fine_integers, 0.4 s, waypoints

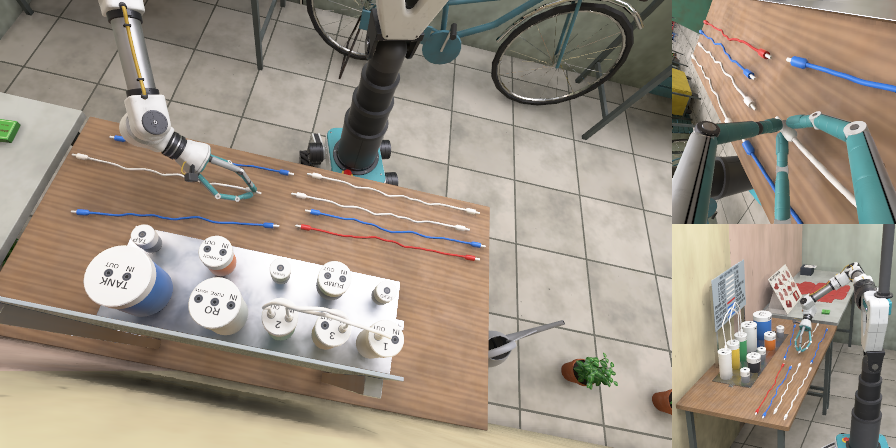R 350 -416 39, 23 73 -65, -19 -62 -76, 8, tips 0 -9 197, 10 4 198, -11 4 198. Base. Camera 808 -358 909, -36 17 -92, 13 98 13
35042,-41635,3869,-22520,3447,-1626,792,0,-860,19714,1044,382,19797,-1079,357,19801,0,0,0

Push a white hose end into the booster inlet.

35134,-41265,4979,-22596,3337,-1472,0,0,-347,19480,-934,-165,18994,935,-156,18998,-41,-3,0
